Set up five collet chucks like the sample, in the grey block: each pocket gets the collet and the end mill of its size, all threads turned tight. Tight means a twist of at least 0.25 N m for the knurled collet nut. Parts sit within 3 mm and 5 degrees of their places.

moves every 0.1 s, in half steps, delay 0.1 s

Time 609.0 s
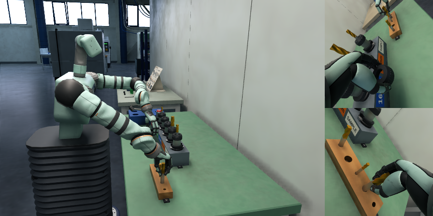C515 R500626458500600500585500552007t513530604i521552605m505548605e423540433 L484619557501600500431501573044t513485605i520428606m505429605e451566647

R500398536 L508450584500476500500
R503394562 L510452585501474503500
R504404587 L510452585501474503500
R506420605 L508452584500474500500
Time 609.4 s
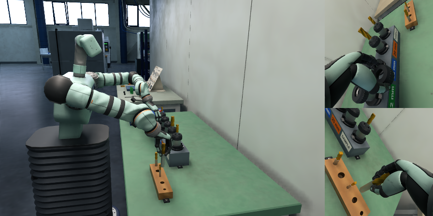C515 R501606465500600500585500552007t513530604i521552605m505548605e416537432 L486609575500600500419500559044t513485605i520428606m505429605e444558660

R506436614 L508452584500474500500
R506446619 L510452585502474501500
R506452623 L509452582502476501500
R506452623e584492532 L509450582500476500500
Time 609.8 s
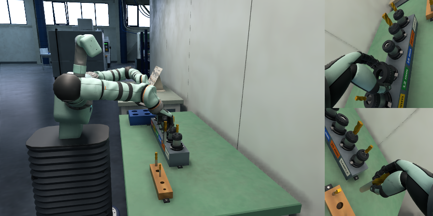C515 R503591490500600500585500552007t513530604i521552605m505548605e424536434 L488599594500600500409500542044t513485605i520428606m505429605e435550671

R504452623e587480545 L508452584500474500500
R504450624e589478555 L507454586501474498500
R504452623500500500500e590478566 L508462588501474498500
R506452623e586474578 L508474588502474501500
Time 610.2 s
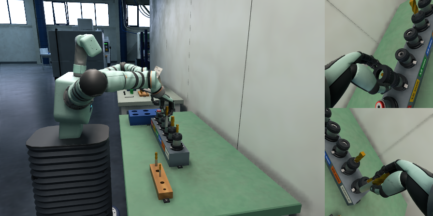C515 R505581517500600500585500552007t513530604i521552605m505548605e443533443 L490589612501600500403501524044t513485605i520428606m505429605e424543679

R506454623e579472588 L509502582502474501500
R507460622e570472594 L509534573500476500500
R505486621 L504554551500484500500
R505518616 L500564527500492500500
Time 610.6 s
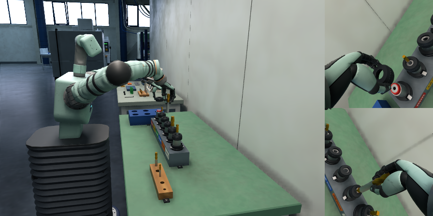C515 R507572544499600499585501552007t513530604i521552605m505548605e460526462 L493590630500600500400500504044t513485605i520428606m505429605e416543684

R505554585 L499556511
R501578547t502513496i498492497m500496498 L497540501
R498574517 L495518496
R496554503 L496502494503500499500
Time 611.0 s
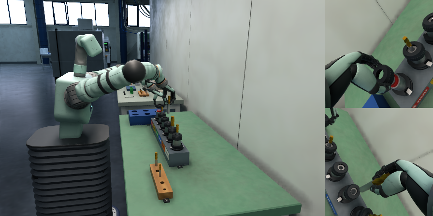C515 R508583564500600499585501552007t513530604i521552605m505548605e471529479 L493603635500600499400500501044t513485605i520428606m505429605e415549685

R497530496 L497494496
hold
L498496499
hold
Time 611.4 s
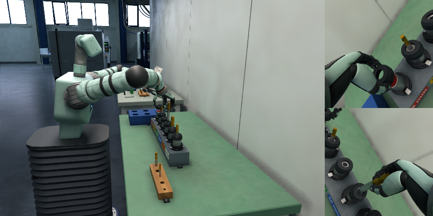C515 R508591565500600500585500552007t513530604i521552605m505548605e473533480 L493604634500600500400500501044t513485605i520428606m505429605e415549685

hold
hold
R497496496
R496498494 L497496496
hold
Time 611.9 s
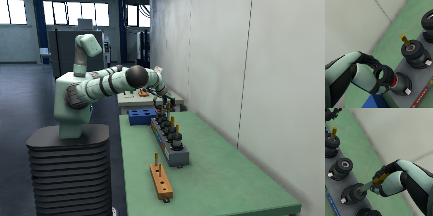C515 R508591565500600500585500552007t513530604i521552605m505548605e473533480 L493604634500600500400500501044t513485605i520428606m505429605e416549685

L497496496
R499496497
hold
hold
R499500497 L496508500
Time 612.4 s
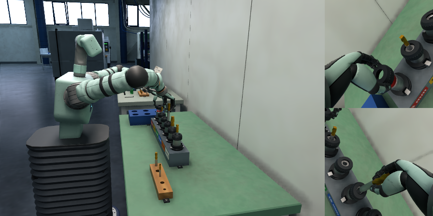C515 R508591564500600500585500552007t513530604i521552605m505548605e473533480 L493604634500600500400500501044t513485605i520428606m505429605e416550685

R500506496 L493522501
R499510497 L493526501
R499512497 L496522498
R498512499 L498510499498512499500
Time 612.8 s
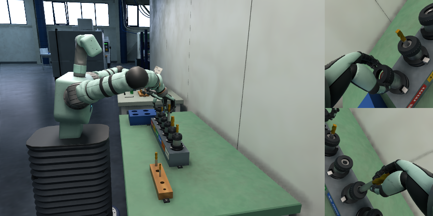C515 R508593564500600500585500552007t513530604i521552605m505548605e473534480 L492609634500600500400500501044t513485605i520428606m505429605e416552686

R498512499 L498504499500526500500
R500510500 L500500500500546500500
R498506499 L500498500500566500500
R496502498 L498498499500582500500
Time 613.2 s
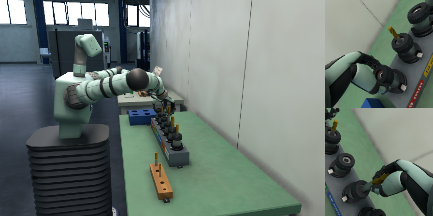C515 R508596564500600500585500552007t513530604i521552605m505548605e474536480 L492610634500600500402500521044t513486605i520429606m505430605e414553687

Ri498491497m500496499 L499498497500592500500e507534499
L501498498500602500500
R499496497 L499498497499610502500
L498498495499614502500t499486497i500506499m500504500
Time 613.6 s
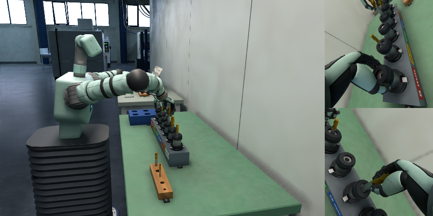C515 R508597564500600500585500552008t513530604i521552605m506548605e474537480 L492610635500600501438500578044t513486605i520429606m505430605e415558687

L498498495500616500500
L496498494500616500500
L496496494500614500500
L496496494502584501500
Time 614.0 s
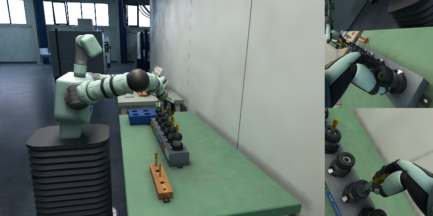C515 R509597564500600500585500552008t513530604i520552605m506548605e474537480 L493611635501600499520500598044t511486604i520430605m504429605e430565676

L496496494502538501500t503485498i499504500
hold
hold
hold
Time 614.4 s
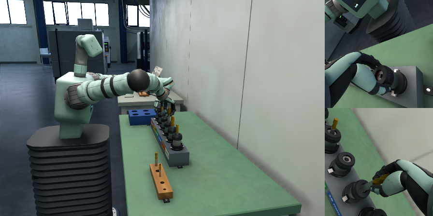C515 R508597564500600500585500552008t513530604i520552605m506548605e474537480 L493611635500600499555501584044t512487605i520431605m505430605e437565669

hold
R495508496
R493520496
R495526497
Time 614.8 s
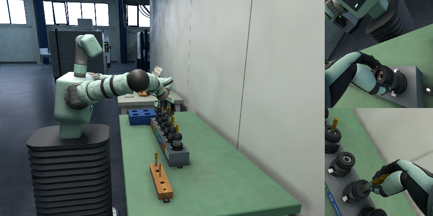C515 R508598564500600500585500552008t513530604i520552605m506548605e474537480 L493611635500600499555500584044t512487605i520431605m505430605e437565669

R497526496
R497520496e505512504
R495514497e504506506
hold
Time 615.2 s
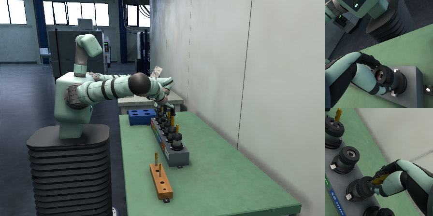C515 R508604564500600500585500552008t513530604i520552605m506548605e475540480 L493611635500600499555500584044t512487605i520431605m505430605e437565669

hold
R499496497
hold
Rt501509497i498493498m500497499 Lt501488498i500503500m501502499
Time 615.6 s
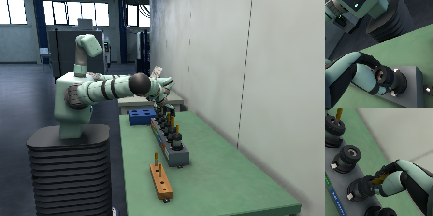C515 R508606564500600500585500552008t513530604i520552605m506548605e475540480 L493611635500600499555500584044t512487605i520431605m505430605e437565669

Rt500503499i499498499m500499499 L498496495502496501500t500496500i500501500m500501500
R496494498t500499500i500501500m500501500 L498496495503490499500t500501500i500499500m500499500
R496492498t500499500m500502500 L496496494508466497500t500501500i500499500m500499500
R498486499t500498500i500502500m500502500 L496496494514438494500t500501500i500498500m500498500e467490535
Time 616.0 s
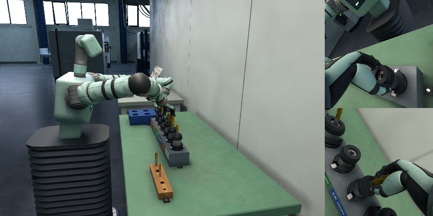C515 R508605564500600500585500552010t513528605i520553605m506548605e475540480 L493611634500600500552499586046t512489605i520430605m505430605e437565670

R498466499t500498500i500502500m500503500 L498496495522414495500t501501500i500497500m500497500
R497438496t500494500i500506500m500507500 L498496495526398497500t501506500i500494500m500494500
R494410490500498500500t500489500i500511500m500512500 L500496496524392501500t501508500
R494390481500496500500t500489500i500510500m500512500 L502496496519390503500i500498500m500498500
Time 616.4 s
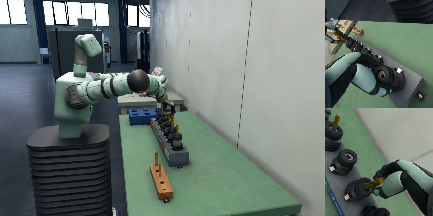C515 R508598563500600500585500552016t513526605i520556605m506552605e474536479 L493611634498599517494483598053t512492605i520427605m505426605e428561678

R491394455500490500500i500505500 L504496497510390503500t500502500
R485418426500484500500i500501500 L503496499502390501500
R479470403500478500500i500499500 L499496502500390500500m501500500
R476524390499474502500 L499496502500392500500
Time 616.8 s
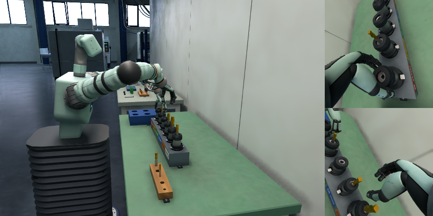C515 R506577554501600500581499558037t513515605i520565605m506564605e465528468 L493611634479597516424474559061t512498605i520424605m505424605e424553681

R476554390499474502500 L499496502500390500500
R477568393499476502500 L499496502501390498500
R478572396499478502500 L498496504501392498500
R477572397499476502500 L497496505500392500500e531468468
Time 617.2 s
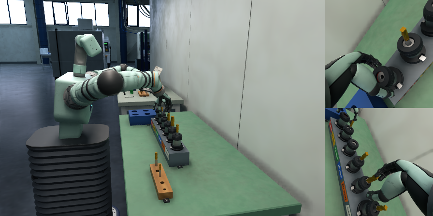C515 R501587530501600500568499573037t513515605i520564605m506564605e451535448 L493611634475597495405474482061t512498605i520425605m506424605e425546679

R476570399499476502500 L496496505500390500500
R476570399500478500500 L495496502500398500500
R477572402498478499500 L495496502502436501500
R479570412498478499500 L497496501502478501500
